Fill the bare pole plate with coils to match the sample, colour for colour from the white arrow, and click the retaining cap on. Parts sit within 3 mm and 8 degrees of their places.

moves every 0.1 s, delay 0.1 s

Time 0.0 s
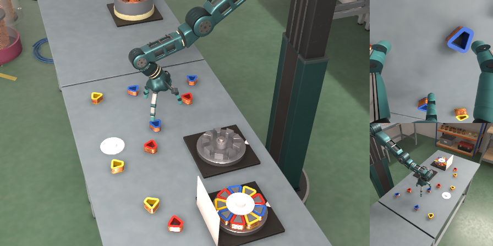C540 R476808630500600500403500477148t500416653i573542653m427542653e515725650

hold
R495500504500500501500
R487499510499501504500
R478498520499501506500
R473498530499501507500
R472497539500501506500
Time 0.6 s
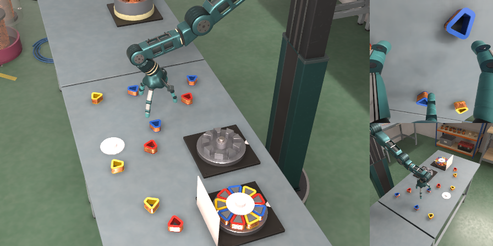C540 R469807636494600499403494478148t500416653i573542653m427542653e514726653

R477497547501502504500
R481497552502502503500
R485497554502502502500
R488498555502502501500
R490498555502502501500
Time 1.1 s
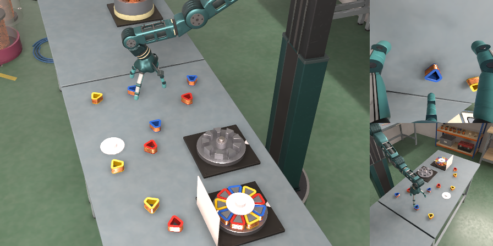C540 R459806663488599501403488481148t500416653i573542653m427542653e511726667

R493498556501502502500
R495498556501503503500
R498500556501503504500
R500500556501503505500
R502501556501503506500
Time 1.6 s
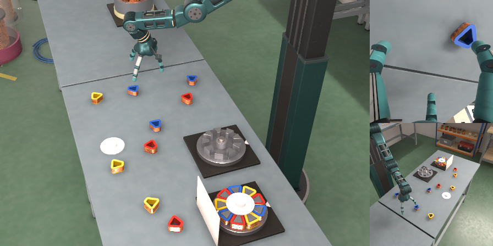C540 R456805693483598503402484485148t500416653i573542653m427542653e512729682

R503501556501503507500
R505503556501503509500
R505503556502503512500
R506504550502502512500
R507504542503501511500
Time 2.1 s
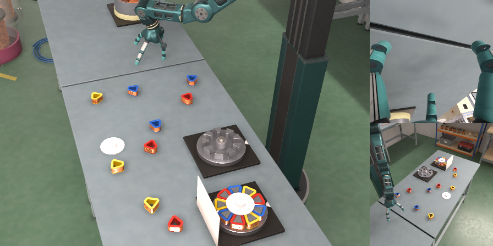C540 R458806723467594506406468490148t500416653i573542653m427542653e521737696

R506503532503501509500
R505502522502501506500
R503501513502501504500
hold
R500500500500500500500
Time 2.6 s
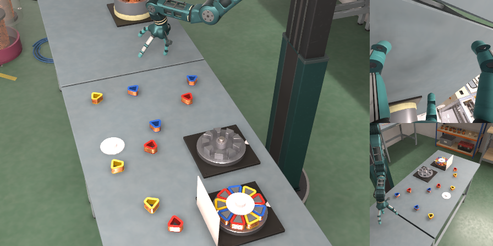C540 R461807737456589510410457490148t500416653i573542653m427542653e530742701

hold
hold
R500500500 B500500503
B499500511
B497500522
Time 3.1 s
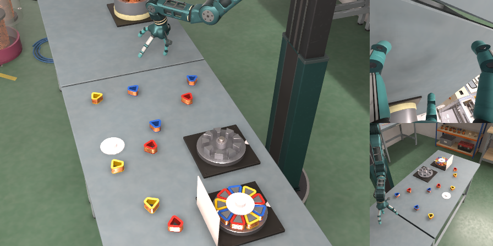C540 R460807736456589509410457489148t500416653i573542653m427542653e530742701

B495500533
R500499498 B494500542
B493500552
B492500560
B491499567
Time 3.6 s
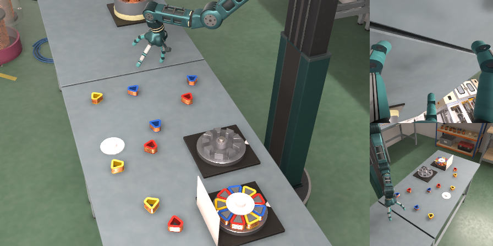C540 R457807715455589503413457476148t500416653i573542653m427542653e530742693

B490499572
R500500499 B489499576
B489499579
B489499581
B489499580
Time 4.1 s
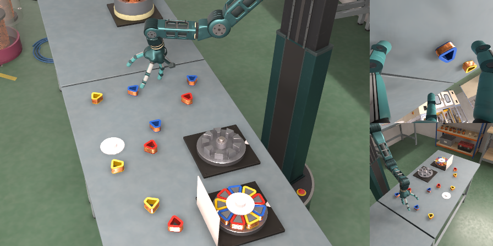C540 R459807676456589490423457453148t500416653i573542653m427542653e535742676

B489499578
B489499575
B490499570
B491499564
R500500501 B492500557
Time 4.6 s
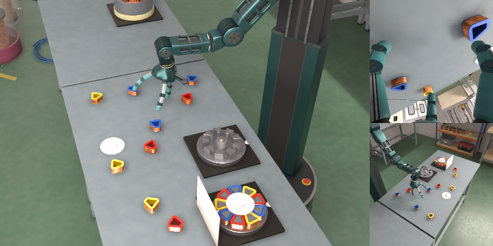C540 R471807639461589479439457433148t500416653i573542653m427542653e545742660

B493500549
B495500540
B496500530
R500500501 B498500519
hold
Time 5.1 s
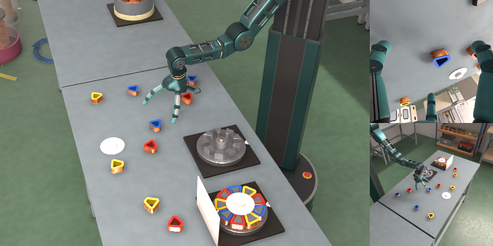C540 R482807621464589473450457425148t500416653i573542653m427542653e553742652

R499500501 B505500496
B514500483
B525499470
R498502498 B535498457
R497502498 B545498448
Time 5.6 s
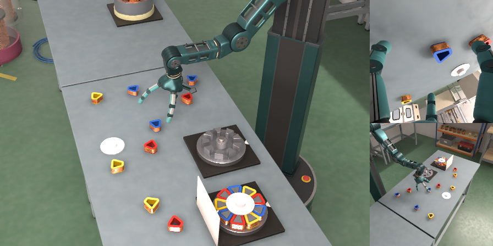C540 R475807623463589474446457428148t500416653i573542653m427542653e549742649

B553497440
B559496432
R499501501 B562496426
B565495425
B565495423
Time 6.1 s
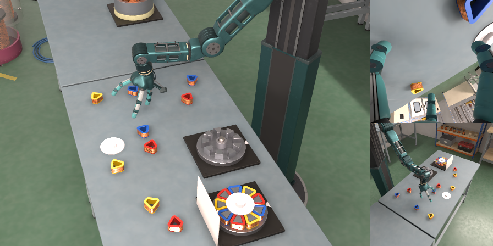C540 R445807634458589484430457443148t500416653i573542653m427542653e525742642

B564495426
B560496431
B555496437
B547497446
R501499501 B538498456
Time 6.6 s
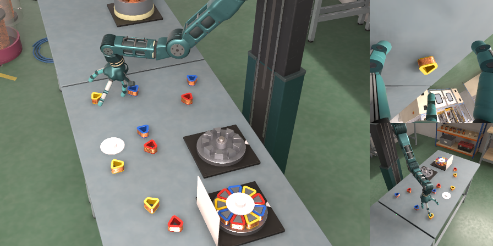C540 R417807653456589496417457464148t500416653i573542653m427542653e496742640

B528498468
R502498500 B518499479
B508499492
R502499499
R502499499
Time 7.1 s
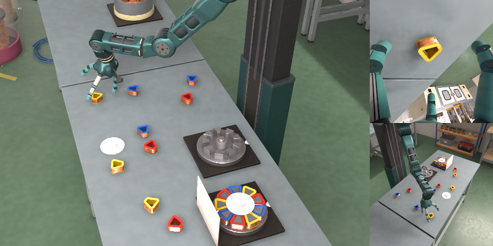C540 R408807660455589500414457471148t500416653i573542653m427542653e484742641

hold
hold
hold
hold
hold
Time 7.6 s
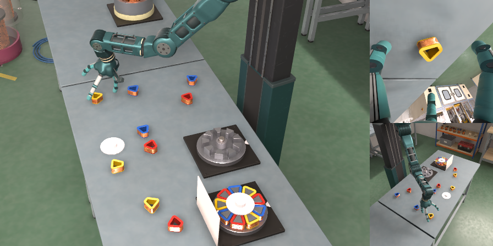C540 R409807660455589500414457471148t500416653i573542653m427542653e484742641

hold
Rt500504500i497498500m503498500 B500500500
Rt500510503i495497501m512493504
Rt500530507i495497500m520488505
Rt500530506i494497500m520488504
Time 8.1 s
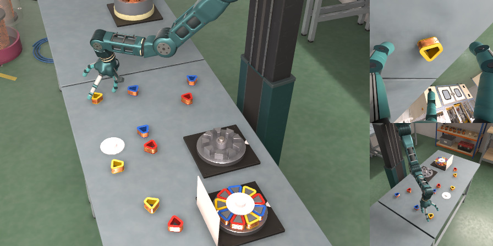C540 R409807661455589500415457471138t500423655i569540653m434538655e484742641

Rt500530503i494497500m520488502
Rt500530499i493496500m520488500
Rt500530497i493496500m520488499
Rt500523495i493496499m519489497
Rt500515494m517490497
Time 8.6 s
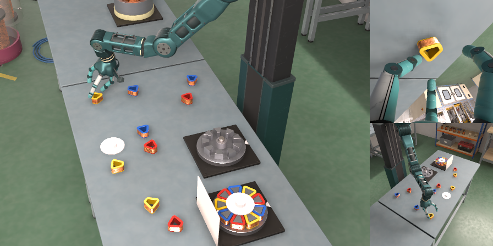C540 R409807661455589500415457471071t500475658i559534653m467519657e484742641

Rm515491497
Rm513492497
hold
R500500501
R501503505
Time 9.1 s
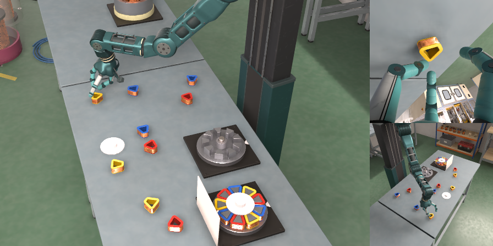C540 R409807661455589500415457471046t500486652i555532652m487508653e484742641

R503506508500501500500
R502505506
hold
hold
hold
R501505500
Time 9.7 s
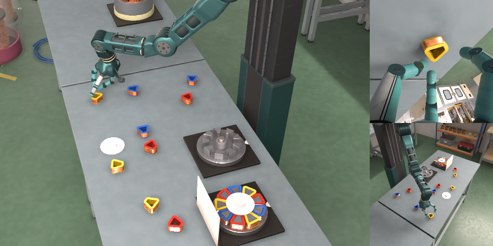C540 R410809663455589500414457472045t500486652i555532652m487507653e484742642

R502510501
R501515501
R500518500
R500515498
R500509497
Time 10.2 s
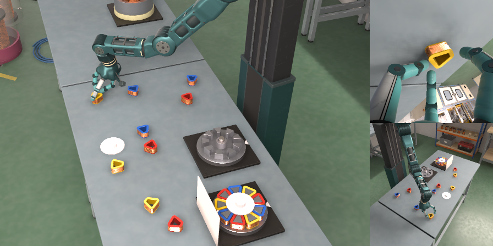C540 R410815663455589500414457472045t500486652i555532652m487507653e483741643

R500504498
R500501499
hold
hold
Ri482489500
hold
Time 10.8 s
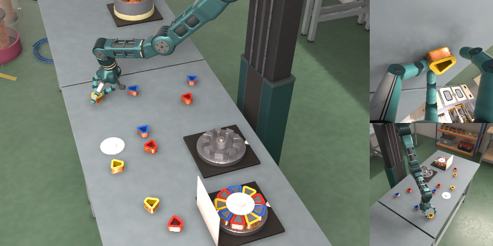C540 R410817662455589500414457472045t500486652i555532652m487507653e483741642

Ri484491500
Ri485491500
Rt500501500i484491499m501499500
Rt500502500m502499500
Rt500503500m503498499
Rt500504499m504498498
Rt500504498
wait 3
R501492499500499500500
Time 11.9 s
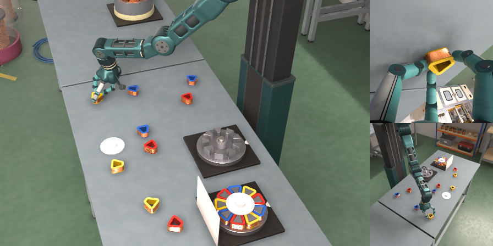C540 R410817662455589500414457472036t500486653i543525654m487507653e483741642

R503486498500497500500
R509487493500491500500
R517493487500485500500
R526496482500479500500
R533495477500473501500
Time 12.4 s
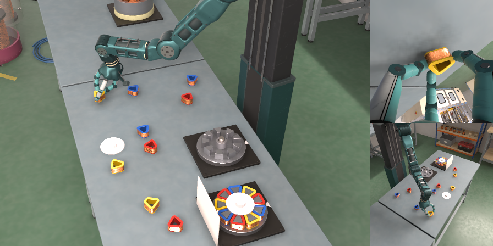C540 R414813659456589495418457461036t500486653i543525654m487507653e489746640

R538494472500468501500
R542493469500465500500
R545493467500462500500
R546493467500460500500
R546493466500460500500
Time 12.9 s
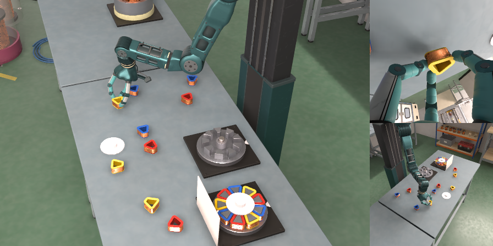C540 R435810643466589471454457422036t500486653i543525654m487507653e511758634

R545494466500461500500
R545494465499460500500
R546494465499460500500
R546493465500460500500
R546494465500460499500
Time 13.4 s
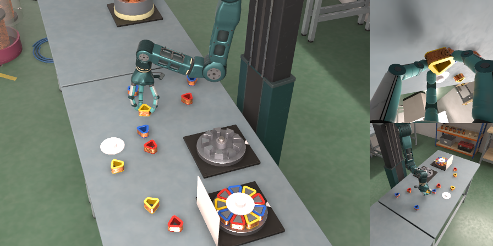C540 R460806624494589456519457412036t500486653i543525654m487507653e531762629

R545494465499461499500
R546494464499461500500
R546493464499461500500
R546493464499461499500
R543494465499462499500
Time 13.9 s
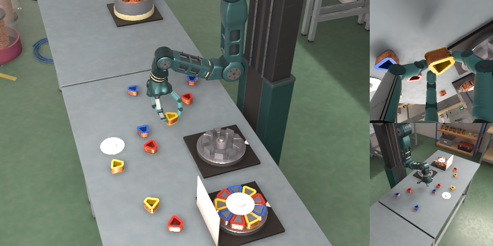C540 R485803605525590464574458447036t500486653i543525654m487507653e546762631

R541494467499464499500
R539495469499467499500
R538495470499469499500
R537495470499470499500
R536494470499470499500
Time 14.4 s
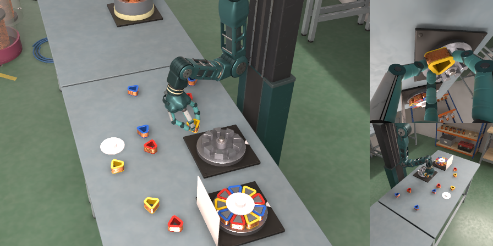C540 R508800588542590488591458503036t500486653i543525654m487507653e547762636

R537494470499469499500
R538495469500469499500
R540497467500468499500
R542498466499466499500
R539503469499469499500
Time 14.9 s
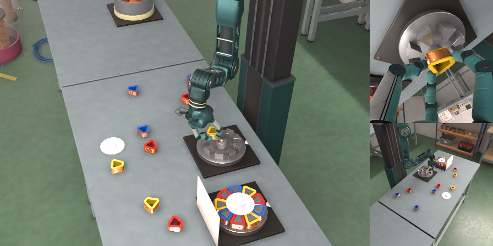C540 R528797572542590513574458552036t500486653i543525654m487507653e539763631

R533507474500474499500
R524508481500481499500
R516507486499488499500
R508504492499494499500
hold
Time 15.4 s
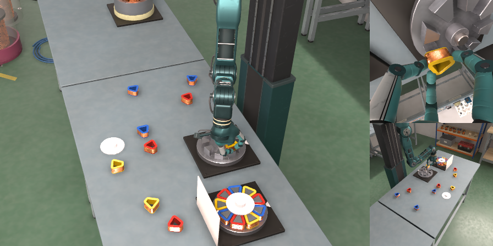C540 R543800561533590530544457579036t500486653i543525654m487507653e538762620

hold
hold
R500503501
R500505503
R500504503501500500500
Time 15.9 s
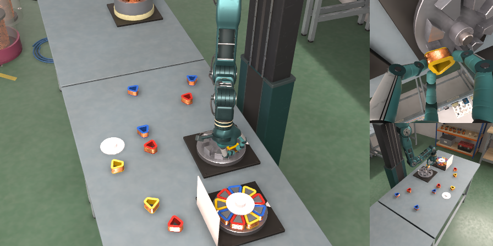C540 R544801560533590530543457580036t500486653i543525654m487507653e538762619

R500502501
R500501500
R500501500
R500502500
R500503500
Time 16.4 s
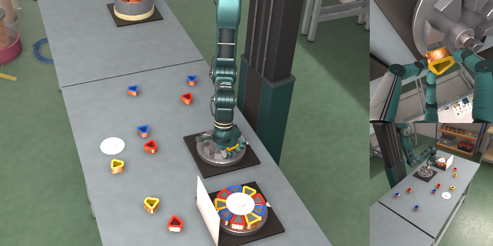C540 R544803561533589531542457580036t500486653i543525654m487507653e538762620

R500505500
R500506500
R500508500
R500510500
R500511500
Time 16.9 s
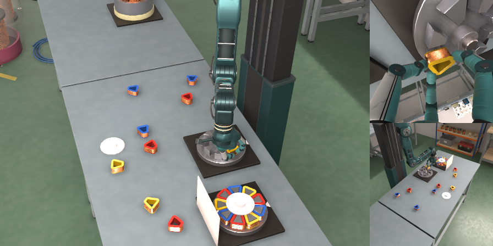C540 R544806561533589531542457579036t500486653i543525654m487507653e538762621

R500510500
R500506500
hold
hold
hold
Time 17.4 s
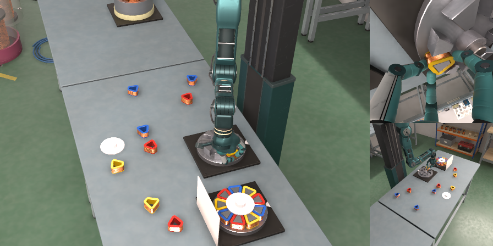C540 R544810561533589531542457579036t500486653i543525654m487507653e538762622

Rt500487499i500500501m492505499
Rt500490497i500500501
Rt500490497i499500500m492505499
Rt500490500m489506500
Rt500494502m494504501
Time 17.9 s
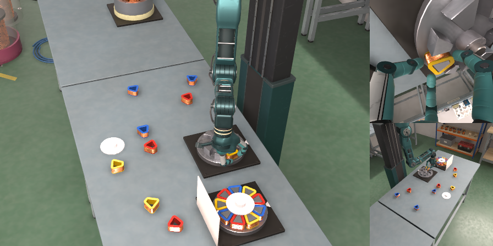C540 R544810561533589531542457580050t500474650i544525654m480512652e538762622

Rm497502501
Rt500501501m501500501
Rt500501501
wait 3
R500497500
R499493501
R499490501
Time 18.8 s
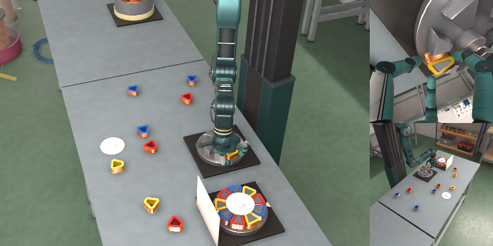C540 R544809561533589531542457580056t500470653i544526654m475514653e538762622

R498488501500501500500
R489484500500506500500
R475482499500513500500
R458489498500522500500m499500500
R444499499501529500500
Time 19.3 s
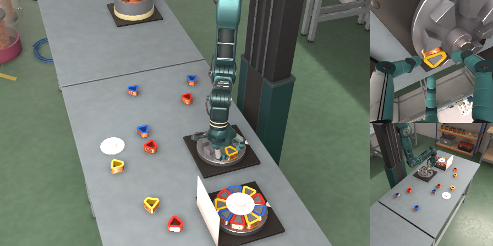C540 R539802561536589527550457575055t500470653i543525654m475514653e537762621

R437504499501533500500
R436504499500534501500
R437504498500533501500
R438505499501533501500
R437505498501534501500
